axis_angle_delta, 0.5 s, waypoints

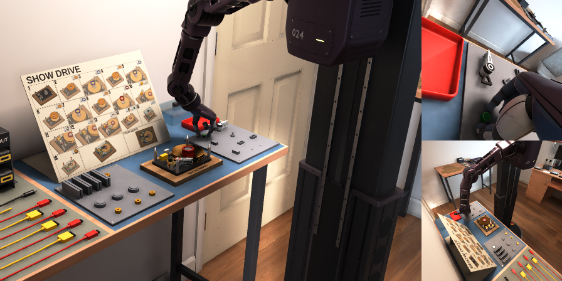R -33 -518 21, 0 0 -100, -94 35 0, 12, tips 13 22 104, 13 56 105, 5 37 62, -8 34 55, -18 33 50. Base. Camera 1024 763 754, -59 -69 -41, -78 63 6

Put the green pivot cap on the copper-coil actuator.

position: 0.0 0.0 -0.1; rotation: 0.01 -0.61 -0.79 0.4; gripper: 0.4; thumb: 0.0 0.6 0.0; index: 0.0 -0.7 0.0; middle: 0.0 0.0 -0.1; ring: 0.0 0.0 0.0; little: 0.0 0.0 0.0
base: 0.0 0.0 0.1
